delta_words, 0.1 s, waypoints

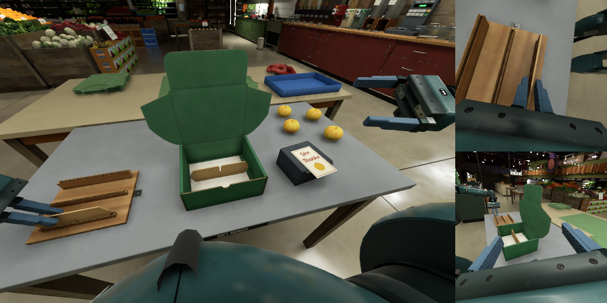R 296 142 311, -96 7 26, 23 -29 93, 110. L -411 355 154, 55 82 13, 23 0 -97, 13. Base. Head -13 43. Camera 416, 0 69 73, 100 0 0

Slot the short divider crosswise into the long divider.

R right 0 L down 1 tipaway 0 close 3 B499500500 E500498
